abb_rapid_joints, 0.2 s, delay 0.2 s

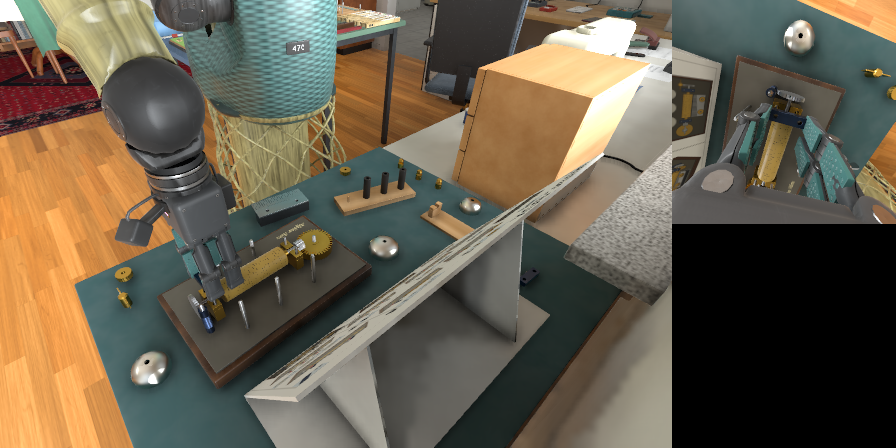R joints 142 26 5 109 -39 -38 96, 697 -352 101, 1 1 -100, -97 -25 -1, 43. Torso joints 574. Base. Camera 1069 -358 470, -67 35 -65, 47 88 -1
MoveAbsJ [142.2,25.8,5.2,109.3,-39.4,-38.1,96.2], vmax, fine, tool0;
g_MoveTo 43.2;
Set_torso [573.9];
Set_base [0.0,0.0,0.0];

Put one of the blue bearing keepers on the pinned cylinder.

MoveAbsJ [142.0,25.7,5.1,109.3,-39.4,-37.8,96.2], vmax, fine, tool0;
g_MoveTo 34.4;
